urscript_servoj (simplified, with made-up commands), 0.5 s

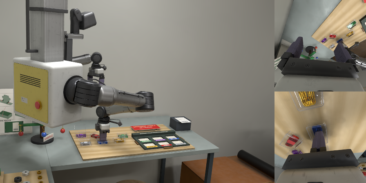R joints 78 11 -111 98 74 -69 -57, 421 26 803, 0 0 -100, -50 -86 0, 0. L joints 86 43 -73 87 86 -105 44, 585 271 1086, 0 0 -100, 0 -100 0, 94. Torso joints 329. Base. Camera -846 -1172 1493, 78 59 -22, 61 -79 7
right: servoj([1.3587, 0.1901, -1.9318, 1.7119, 1.2890, -1.2121, -1.0017])
right: rq_move(255)
left: servoj([1.5057, 0.7461, -1.2658, 1.5224, 1.5085, -1.8283, 0.7615])
left: rq_move(0)
set_torso([0.329])
set_base([0.000, 0.000, 0.0000])

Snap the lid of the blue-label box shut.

right: servoj([1.4003, 0.1947, -1.9090, 1.7510, 1.3247, -1.2432, -0.9869])
left: servoj([1.5085, 0.7440, -1.2651, 1.5194, 1.5094, -1.8305, 0.7608])
set_torso([0.328])
set_base([0.000, 0.000, 0.0001])
